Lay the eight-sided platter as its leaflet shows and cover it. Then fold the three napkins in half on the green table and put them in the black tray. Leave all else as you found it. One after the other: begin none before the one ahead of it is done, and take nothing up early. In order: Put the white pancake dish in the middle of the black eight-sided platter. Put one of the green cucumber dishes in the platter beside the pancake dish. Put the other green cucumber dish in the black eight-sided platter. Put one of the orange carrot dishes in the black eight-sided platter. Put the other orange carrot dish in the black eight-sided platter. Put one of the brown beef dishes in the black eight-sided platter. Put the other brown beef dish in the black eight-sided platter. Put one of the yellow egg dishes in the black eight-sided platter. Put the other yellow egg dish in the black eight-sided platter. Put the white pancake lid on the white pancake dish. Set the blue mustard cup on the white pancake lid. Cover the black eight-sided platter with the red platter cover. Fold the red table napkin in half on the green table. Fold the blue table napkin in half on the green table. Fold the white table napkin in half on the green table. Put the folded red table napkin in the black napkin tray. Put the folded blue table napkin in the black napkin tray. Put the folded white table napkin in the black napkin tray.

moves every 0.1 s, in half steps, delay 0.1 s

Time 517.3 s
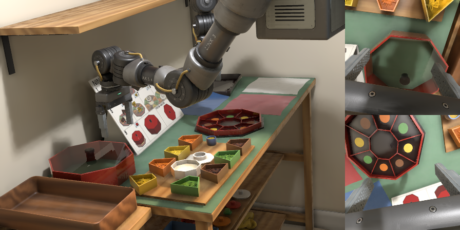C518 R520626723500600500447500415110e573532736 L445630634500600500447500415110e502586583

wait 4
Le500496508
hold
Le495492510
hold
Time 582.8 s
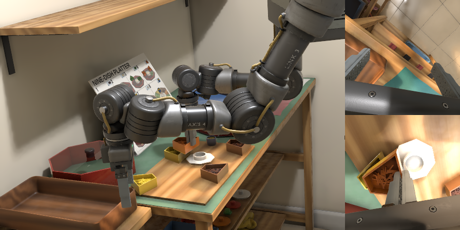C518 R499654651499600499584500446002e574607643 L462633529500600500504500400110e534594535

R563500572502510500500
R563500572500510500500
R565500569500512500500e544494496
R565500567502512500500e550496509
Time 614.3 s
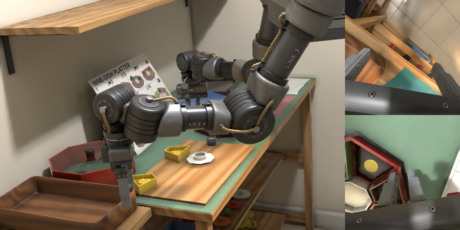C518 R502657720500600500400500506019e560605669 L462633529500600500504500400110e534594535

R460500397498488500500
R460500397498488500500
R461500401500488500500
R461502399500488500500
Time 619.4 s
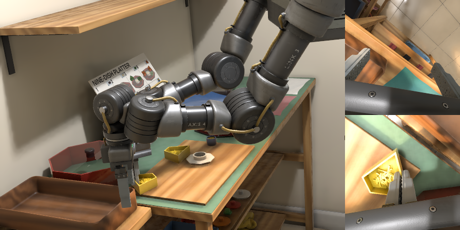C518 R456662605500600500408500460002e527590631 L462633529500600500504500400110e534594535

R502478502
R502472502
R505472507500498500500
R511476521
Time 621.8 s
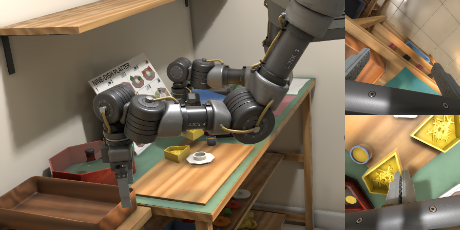C518 R495654682499600499417499444002e568607655 L462633529500600500504500400110e534594535

R543498583502494500500
R545498584502494500500
R542500581500494498500
R540500577
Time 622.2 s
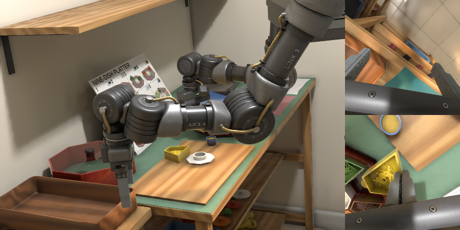C518 R504654699499600500420499440002e570607656 L462633529500600500504500400110e534594535

R535500570500496500500
R528500554502496500500
R519502536
R511506519
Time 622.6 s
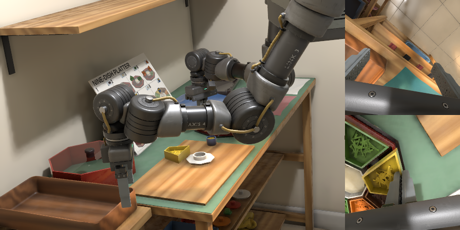C518 R511654711499600500422499438002e568607658 L462633529500600500504500400110e534594535

R503510508
R500512502
R500512500
R500510498
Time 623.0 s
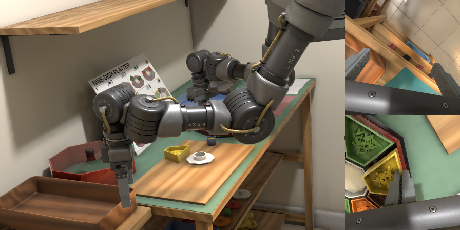C518 R512656713500600500422500438002e568607660 L462633529500600500504500400110e534594535

R500506498
hold
R500500500
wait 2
R500500500
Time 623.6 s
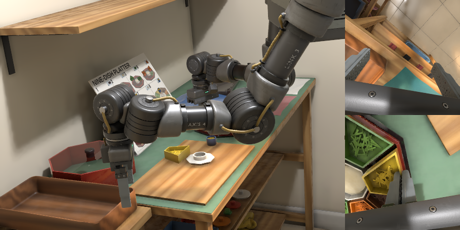C518 R512658713500600500422500438002e568607660 L462633529500600500504500400110e534594535

R502502500
R502504500
R504506499
R502508500
R502510500
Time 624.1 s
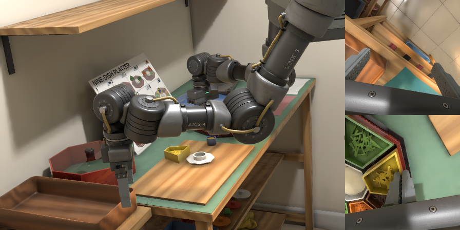C518 R512659713500600500422500438002e569607659 L462633529500600500504500400110e534594535

R500510500
R500510500
R500510500
R500510500
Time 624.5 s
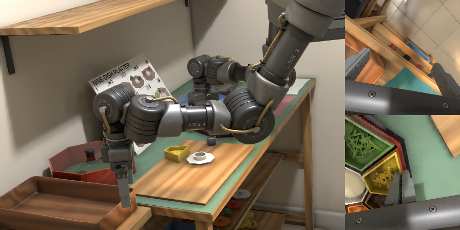C518 R512661713500600500422500438002e569607659 L462633529500600500504500400110e534594535

R500508500
R500506500
R500504500
R500504500
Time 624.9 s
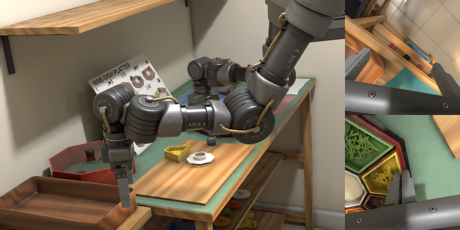C518 R512663713500600500422500438002e569607660 L462633529500600500504500400110e534594535

hold
R500500500
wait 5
R500500500500500500517
hold
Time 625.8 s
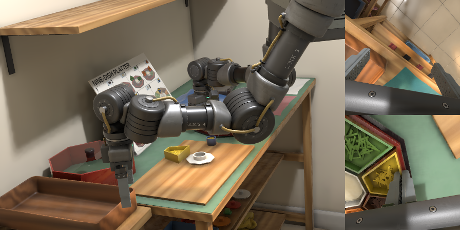C518 R512663713500600500422500438002e569607660 L462633529500600500504500400110e534594535

hold
hold
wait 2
R502494500
R502488498
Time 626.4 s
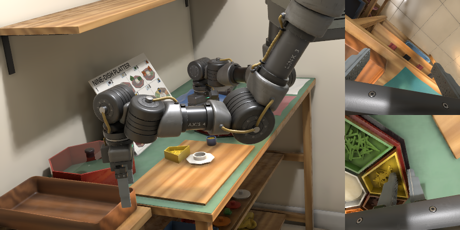C518 R512663713500600500422500438019e569607660 L462633529500600500504500400110e534594535

R499482496500502500500
R497478492500504500500
R493476481500510500500
R489480467500518500500
